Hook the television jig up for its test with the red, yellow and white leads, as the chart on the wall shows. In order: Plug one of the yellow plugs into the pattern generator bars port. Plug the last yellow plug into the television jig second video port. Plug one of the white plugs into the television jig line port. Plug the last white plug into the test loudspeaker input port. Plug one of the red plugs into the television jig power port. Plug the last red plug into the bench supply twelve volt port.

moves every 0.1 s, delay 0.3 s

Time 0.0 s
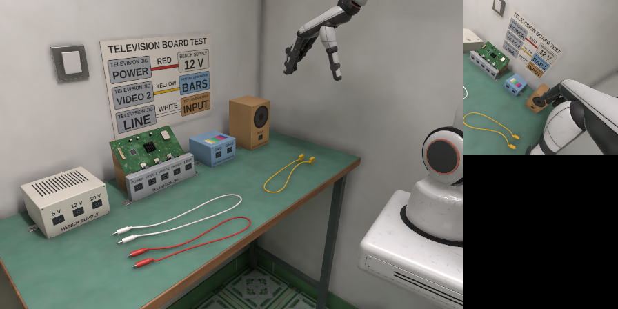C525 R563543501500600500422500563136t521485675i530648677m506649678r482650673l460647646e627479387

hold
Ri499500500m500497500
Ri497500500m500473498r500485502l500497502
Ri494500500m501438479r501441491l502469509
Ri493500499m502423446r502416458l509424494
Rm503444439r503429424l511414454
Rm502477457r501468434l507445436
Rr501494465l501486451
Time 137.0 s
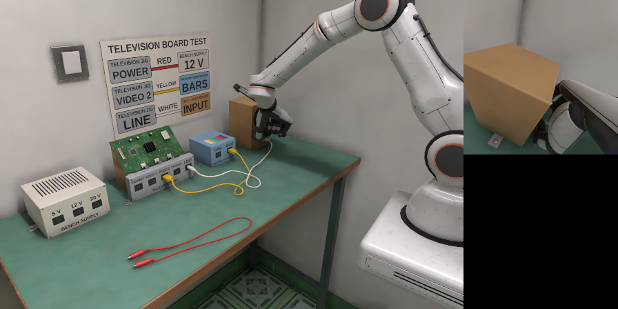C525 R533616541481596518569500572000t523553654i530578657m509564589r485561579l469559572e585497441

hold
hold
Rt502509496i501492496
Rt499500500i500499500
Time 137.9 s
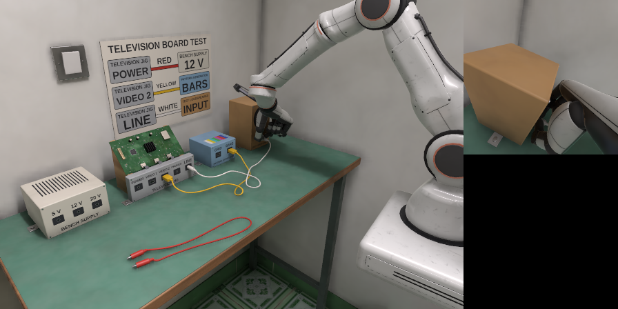C525 R533615540481596518569500573000t526551655i526578657m509564589r485561579l469559572e585496440

Rt499495499i498511499m500498510l500498504
Rt499498500i499506500m500497511r500498510l501497508
Rm500500509r500498507l501499505
Rm500500503r500500505l501500504
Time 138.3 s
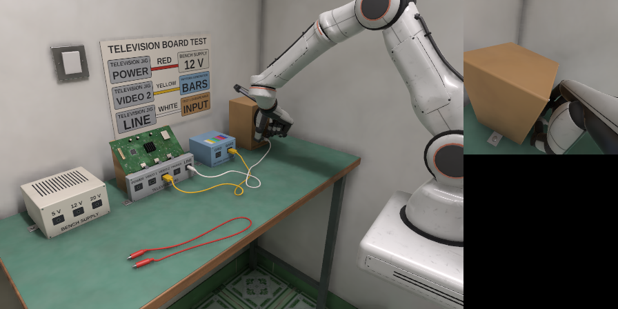C525 R533616540481596518569500573004t526547655i526583657m509563590r486560580l469559573e585496440

Ri500499500m500500503r500500503l501500502
Rm500500503r500500503l500500502
Rl500500502
Rm500501502r500499502l500500502
R501497499
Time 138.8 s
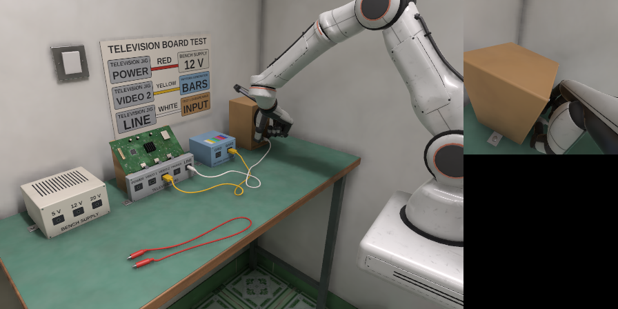C525 R533616540481596518569500573008t525545655i525589657m509561602r486558591l469556581e585496440

R500493498m500501501l501499501
R501489495
R504486493
R508485489
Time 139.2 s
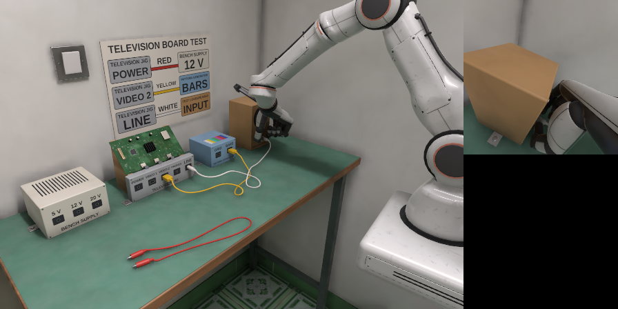C525 R533615540481596518569500573009t525545655i525589657m509561605r486557594l469556584e586496440

R511486484
R510490485
R506495492
hold
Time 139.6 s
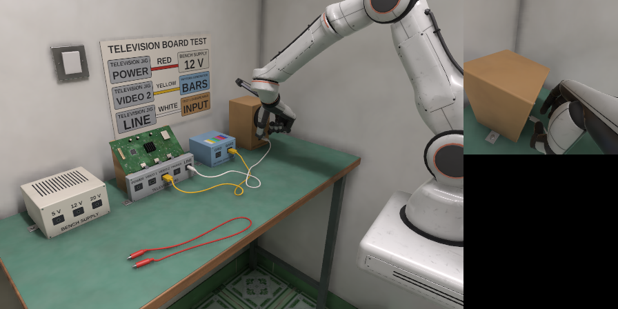C525 R534610537481596518569500573009t525545655i525589657m509562605r486557594l470555584e588493436

hold
hold
R501499500
hold
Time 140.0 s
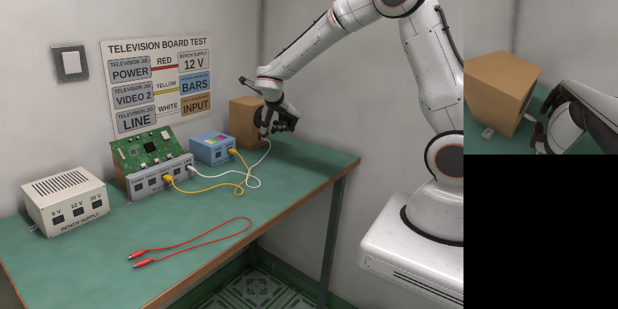C525 R537608533481596518569500573009t525545655i525589657m509562605r486557594l470555584e591490433

hold
R502506501t499502500i500497500
R502513503500501500500t500502499i501497499r500500499
R503517504i500498500r500501500
R502516503500501500500t500502499i500497499m500500499r500500499
R502514501500501500500t500500501i500499500m500500501r500500501
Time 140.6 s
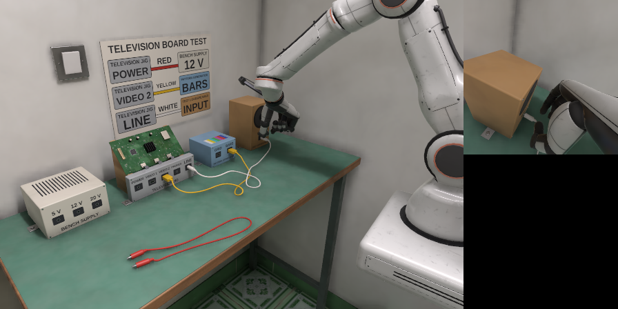C525 R537609533481596518569500573008t525546655i525588657m509562605r486557594l470555584e591491434

R501510500t500501500i501497499m500500499r500500499
Rt500499500i500501500m500500501r500500501
R501501499
Ri499501500
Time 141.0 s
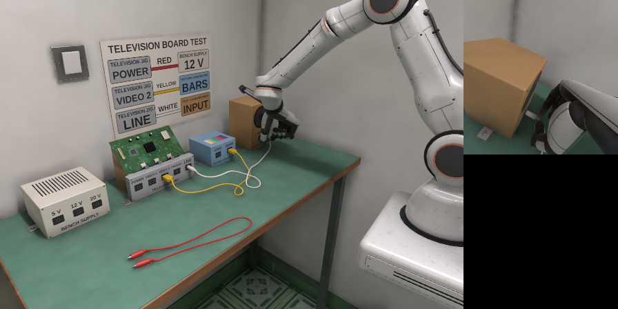C525 R538616535481597518570500572005t525548654i525586657m509561605r486557593l470555584e588494437

hold
Rt500500501
R501499500t499500501
hold
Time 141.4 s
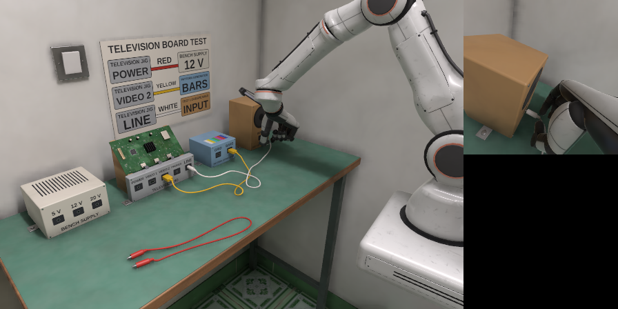C525 R538618535481597518570500572006t524547655i525586656m509561605r486557594l470555584e587494438

Rt500502500i500498500
Rt500505500i500495500
hold
Rt500504500i500495500
Rt501503500i501495500
Rt501503500i501495500
Rt500504500i500498500
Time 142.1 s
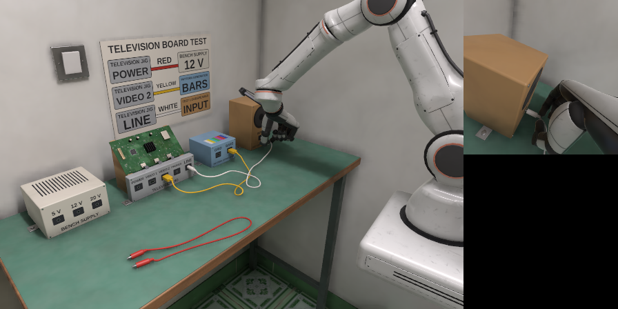C525 R538618535481597518570500572000t524551655i526582657m509561605r486557594l470555584e587494438

Rt500505499i499500499
Ri500501499
Rt501505499
Rt501502499i500497499r500500499
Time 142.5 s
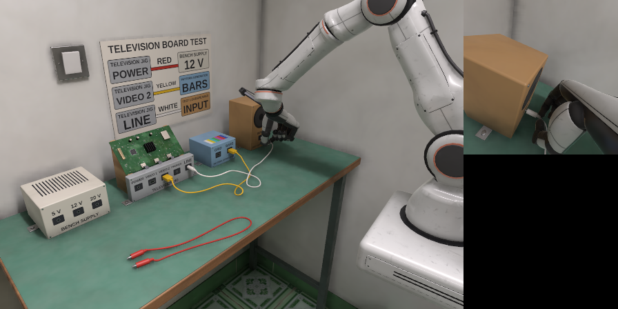C525 R538618535481597518570500572000t524553656i526579657m509561605r486557594l470555584e587494438

Rt502507496i502491496m500500497r500501497l500501498
Rt503513493i503486493m500499495r500500496l501501496
Rr500500496
Ri501488494m500500495r500500496l501501496
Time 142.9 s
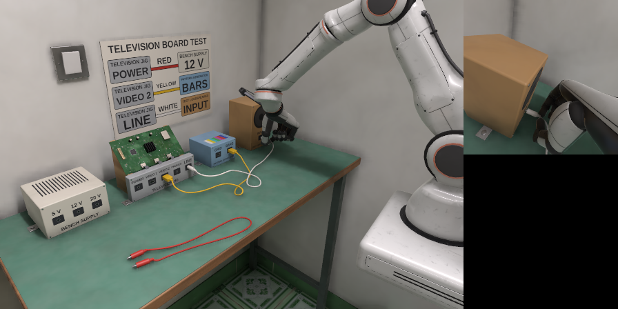C525 R538618535481597518570500572000t524555655i526580657m509561605r486557594l470555584e587494438

Rt502513493i501487492m500500495r500500496l501501497
Rt502515492i502485491r500500496l501501497
Rt503515492i503486492m500500496r500501496l500501497
Rm500500496r500501496l500501497
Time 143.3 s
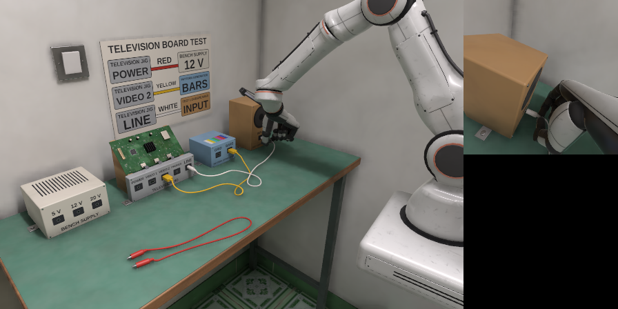C525 R538618535481597518570500571000t524557653i526577656m509561599r486557588l470557579e587494438

Rm500500496r500501496l500501497
Rt502514493i500486492m500501496r499501496l500501497
hold
R497498501m500502498r499502498
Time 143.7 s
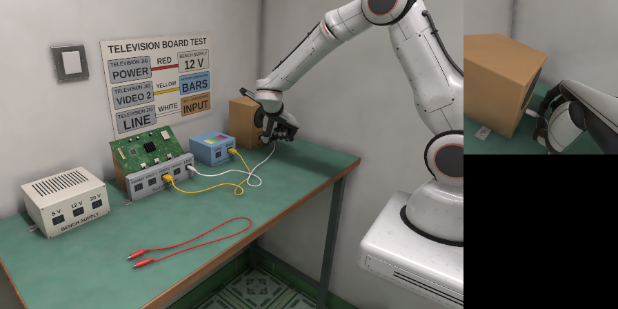C525 R538618535481597518570500571000t524558653i529577655m509561594r486558584l470558575e588494438

R495498503m500502498
R493498505r500502499l500500499
R493498506r500502499
R493498506
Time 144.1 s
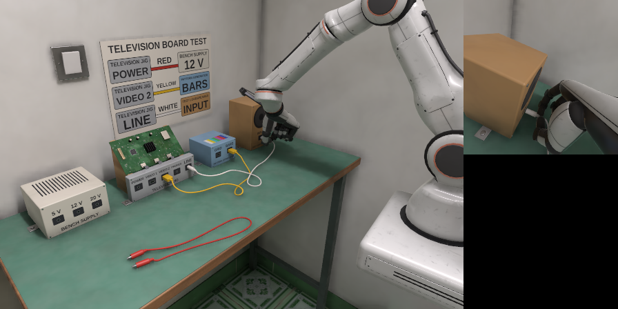C525 R538618535481597518570500571000t525558653i531577655m509563590r486559580l469559573e587494438

R493497506
R493498505
hold
R493498503
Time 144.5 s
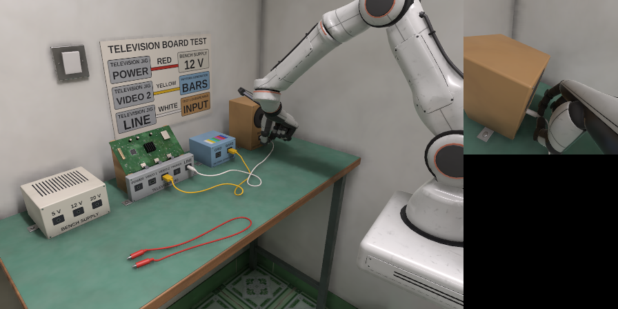C525 R537618536482597518570500571000t523558653i531577655m509564589r486561579l469559572e587495439

R493497502
R494496503
hold
R495496504
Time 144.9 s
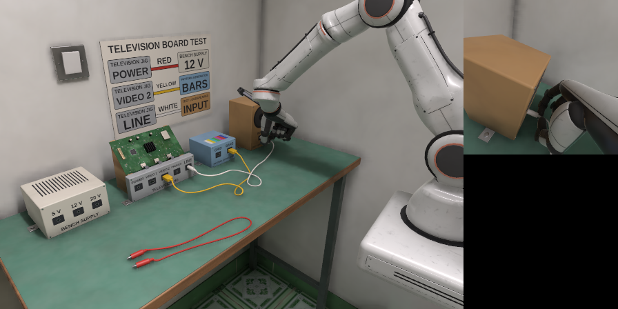C525 R537618536481596519571500571000t522558653i531577656m509564589r486561579l469559572e586495439

hold
hold
Rt505512494i498486492m500500501l500500501
Rt504504497i497493495m500499506r500500504l501498503
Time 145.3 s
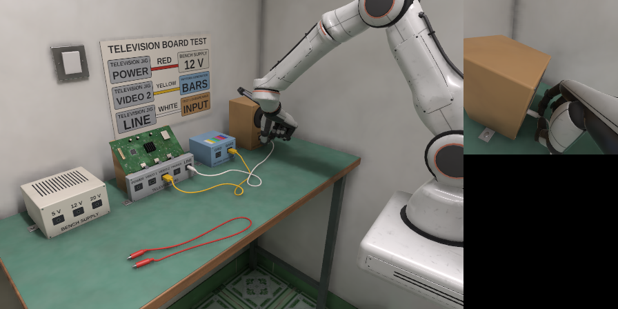C525 R537618536481597518571500571000t521558653i531577656m509564589r486561579l469559572e586495439

Rt503494501i496504500m500497511r500495507l501498506
Rt503490502i498509501m500499509r500496512l501497510
Rt505490502i498509501m500500505l501498508
Ri498507500m500500503r500500506l501499505
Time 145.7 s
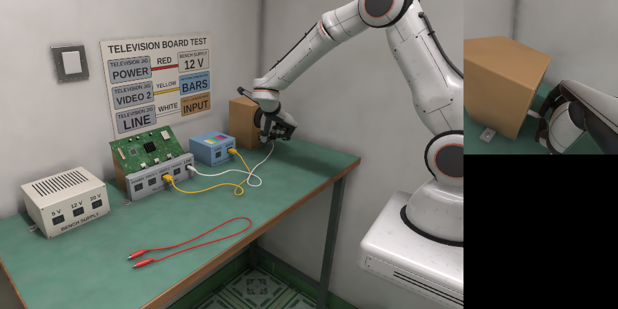C525 R536617536481596518570500571000t520557653i527577656m509563591r486561580l469559573e586495439

Rt501498500i499502500m500500503r500500503l501500503
Rm499500503
Rt499501500i500498500m499500503
Rm500500503
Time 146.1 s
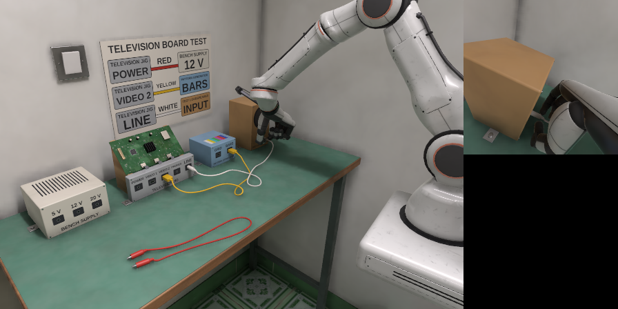C525 R535617537481597518570500572007t525546655i525587656m509562601r486557592l470555583e586496439

Rm500500503
Ri500499500
hold
R502497498
R505494494
R506490491
R504487493
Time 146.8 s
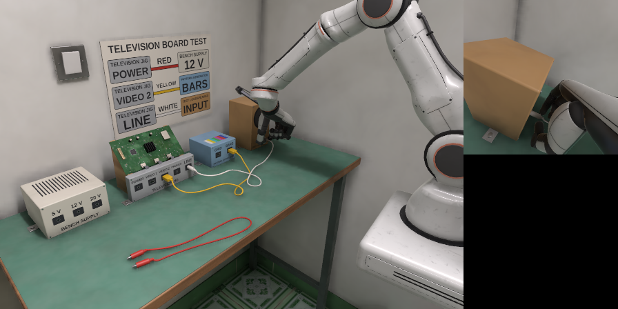C525 R535617537481597518570500572006t524547655i525587657m509561605r486557594l470555585e586496439

R502485494
R502486493
R502489493
R501495496
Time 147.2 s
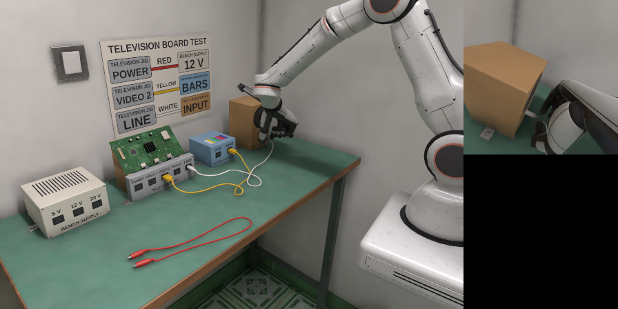C525 R537613535481596519570500572006t524547655i525587657m509561605r486557594l470555585e588493436

hold
R501499500
hold
hold
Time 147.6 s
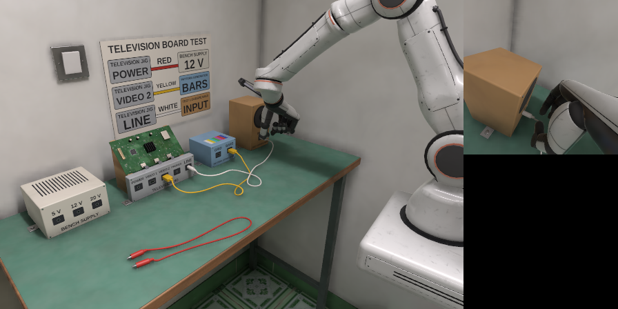C525 R537609532481597518570500572006t524547655i525587657m509561605r486557594l470555585e590491433

R501499499
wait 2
R505496486500498500500t500498500i500501500
R509493472500496500500
R508492459501493500500
R505494452500490500500
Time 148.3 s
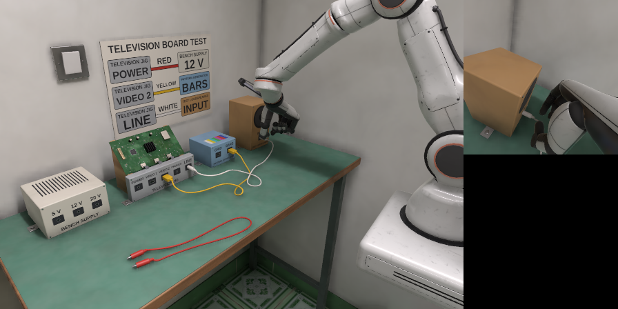C525 R537609532481597518570500572006t524547655i525587657m509561605r486557594l470555585e590491433

R502496448499488500500
R499497447499488500500
R495497447499487500500
R491498447499486500500
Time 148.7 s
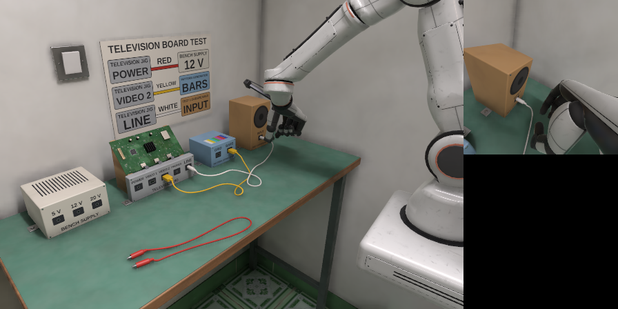C525 R540607519480596518564499577008t524545655i525588657m509561606r486557594l470555585e599484422

R486498449499485500500
R481499450498484500500
R476499452498483500500
R472499454498483500500
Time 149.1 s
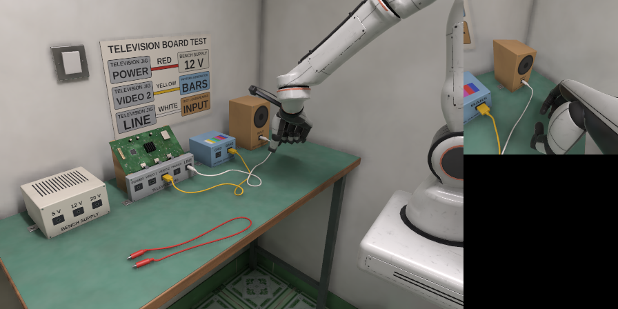C525 R538605493477596514546498589008t524545655i525588657m509561606r486557594l470555585e609480410

R468499457498483500500
R465500460498482500500
R464501460498482500500
R465501459498482501500
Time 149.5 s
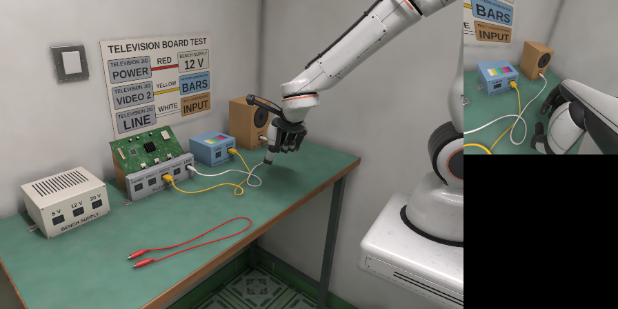C525 R528605472475596508524498597008t524545655i525588657m509561606r486557594l470555585e615479404

R468501457499483501500
R472502455499483501500
R477504452498483501500
R481506450498484500500
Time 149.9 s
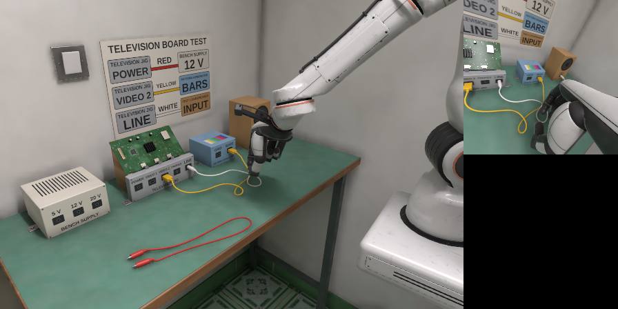C525 R515605456475597502502498600008t524545655i525588657m509561606r486557594l470555585e613479403

R487507449499485500500
R491508448499486501500
R497509447498487501500
R499510447498487500500
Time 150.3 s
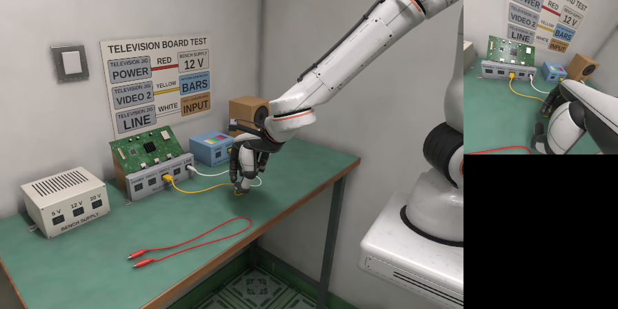C525 R504607433475597495475499597009t524545655i525588657m509561606r486557594l470555585e610479402

R500510449498488500500
R500510455498489500500
R501509464499491500500
R501507475499493500500
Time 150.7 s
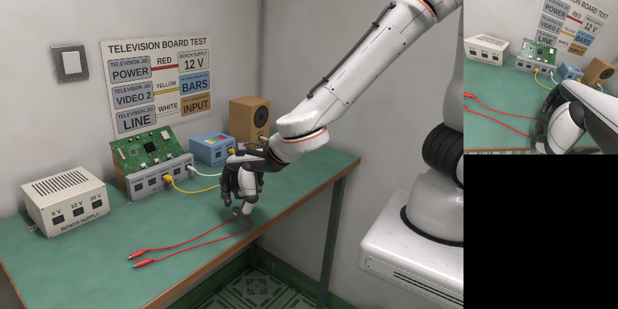C525 R502611412476597491459498591009t524545655i525588657m509561606r486557594l470555585e609479399

R500504487
hold
R500499500
hold
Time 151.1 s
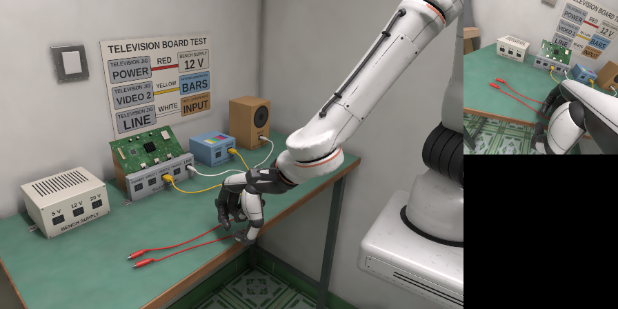C525 R502615393478597488446498584009t524545655i525588657m509561606r486557594l470555585e606480396

hold
hold
hold
R500500501
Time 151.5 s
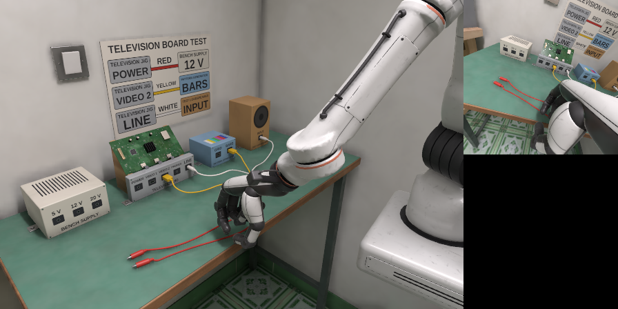C525 R502615392478597486445499583009t524545655i525588657m509561606r486557594l470555585e606480396

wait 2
R501499501
hold
B502503500
B509512500
B518524500
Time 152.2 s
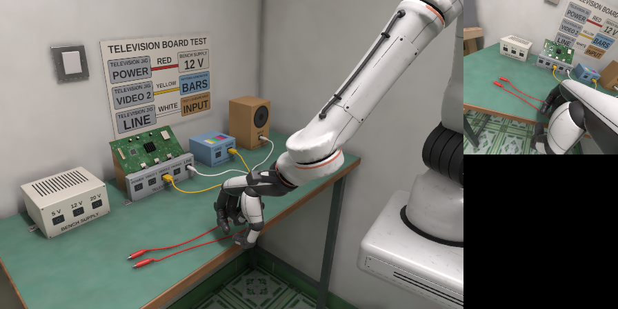C525 R502616392478597486445499583009t524545655i525588657m509561606r486557594l470555585e606480396

B526536500
B530543500
B533546499
B532544499
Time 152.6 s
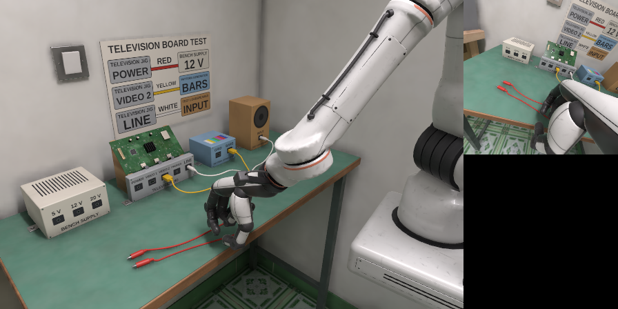C525 R496615391477596486445499583009t524545655i525588657m509561606r486557594l470555585e600480395

B528539500
B521530500
B514519500
hold
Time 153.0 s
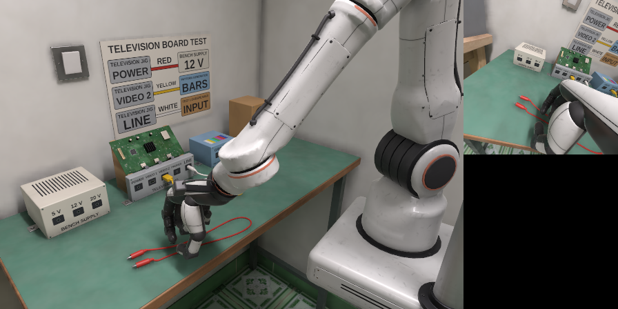C525 R470616384478597486445499583008t524545655i525588657m509561606r486557594l470555585e577480388

hold
hold
hold
hold
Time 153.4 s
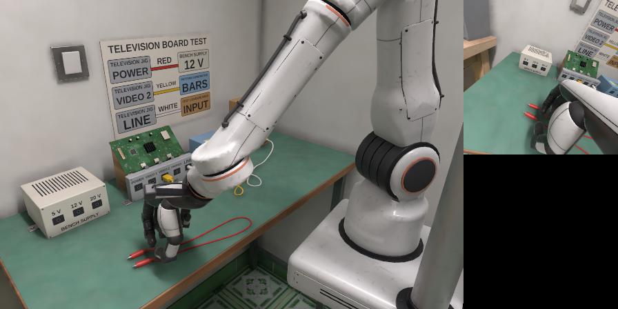C525 R462616382478597486445500583009t524545655i525588657m509561606r486557594l470555585e566480386

hold
hold
R494502500500501500500
R488505499500502500500
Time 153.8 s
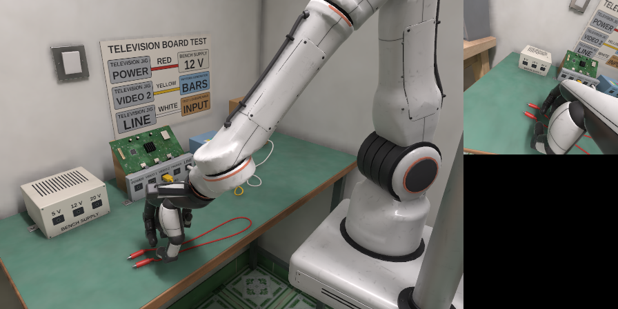C525 R462616382478597486445499583009t524545655i525588657m509561606r486557594l470555585e567480386

R484507498500503500500
R485508498500503501500
R490510499
R497512500
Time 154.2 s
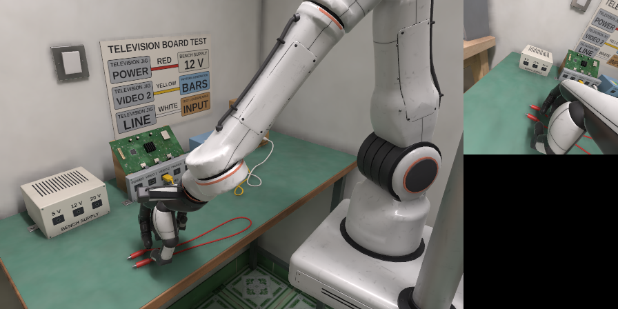C525 R459617381478597487447500585009t524545655i525588657m509561606r486557594l470555585e563481385

R500511500
R501508500
R502506499
R503506498
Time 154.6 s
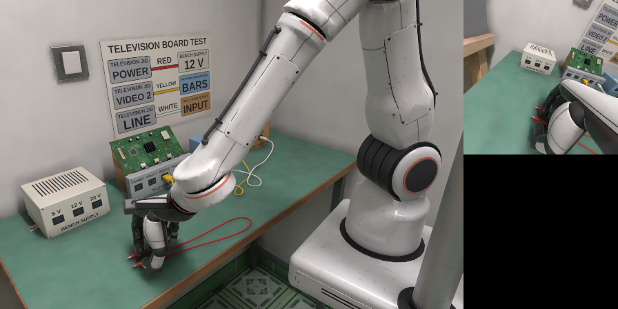C525 R455622381477597487448499586009t524545655i525588657m509561606r486557594l470555585e555483382

R503507498
R502507498499500499500i499502501
hold
hold
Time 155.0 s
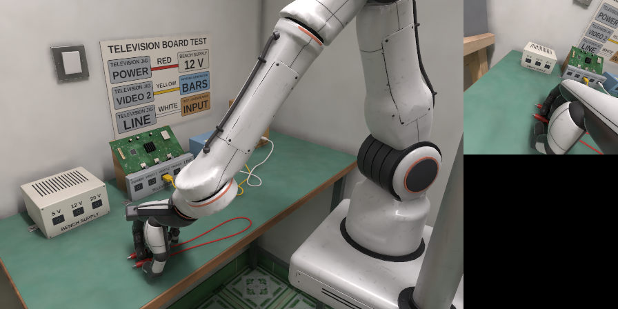C525 R455624380476596488448498586008t524545655i525587656m509561606r486557594l470555585e553484382

Ri499502502
hold
R502506501t500504500i499500502
R501503503t500506500i500497501
R500501505i500496501
